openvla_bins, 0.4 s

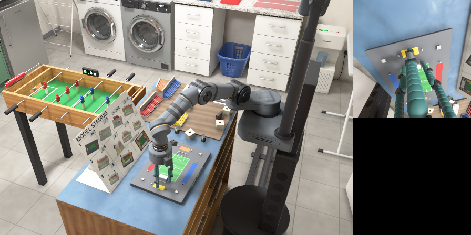R -68 280 1521, 0 80 60, -100 3 -5, 58. Base. Camera 1173, 1 -80 -60

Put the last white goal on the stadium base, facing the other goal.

128 103 119 128 131 130 116 128 128 128
